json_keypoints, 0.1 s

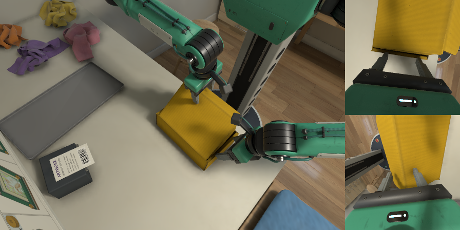R 439 57 175, -24 1 -97, 97 0 -24, 60. L 482 224 83, -1 -43 -90, -100 2 0, 80. Base. Camera 842 288 710, -42 -37 -83, -71 70 5
{"right": {"points": [467.3, 56.2, 291.7, 400.0, 57.0, 184.7, 477.2, 56.8, 165.7]}, "left": {"points": [482.7, 275.7, 191.3, 431.9, 225.3, 82.8, 531.4, 223.0, 83.0]}, "base": [0.0, 0.0, 0.000]}

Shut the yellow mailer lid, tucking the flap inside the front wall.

{"right": {"points": [453.8, 56.4, 284.4, 404.4, 57.6, 168.4, 481.5, 57.4, 161.4]}, "left": {"points": [481.6, 275.0, 183.4, 431.5, 226.1, 74.0, 531.1, 224.0, 74.7]}}
